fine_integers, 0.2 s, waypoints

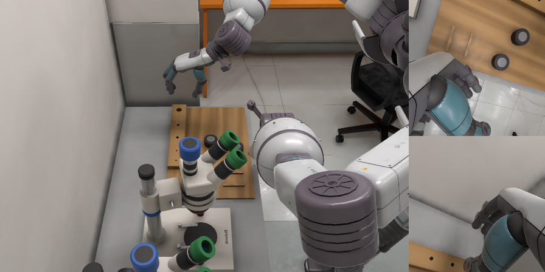R 679 -199 1054, 17 -3 -98, 97 -17 18, 57, tips 21 19 153, 34 97 155, 9 97 155. L 402 -34 982, -43 -77 -47, -47 -25 85, 59, tips 21 -18 153, 33 -98 155, 9 -98 154. Base. Camera 618 868 1893, 0 -71 -70, -100 1 0
67913,-19945,105403,22987,19297,1744,5731,2140,1921,15311,3351,9700,15460,886,9684,15456,40203,-3446,98192,18972,-8066,-1345,5921,2148,-1824,15307,3335,-9773,15455,891,-9797,15432,0,0,0

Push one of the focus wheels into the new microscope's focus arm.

67925,-19964,105394,22992,19301,1771,5724,2141,1931,15312,3349,9703,15457,884,9687,15452,41880,-5662,98028,20100,-11191,-1111,5977,2087,-1769,15289,3315,-9850,15450,886,-9847,15406,5,22,2
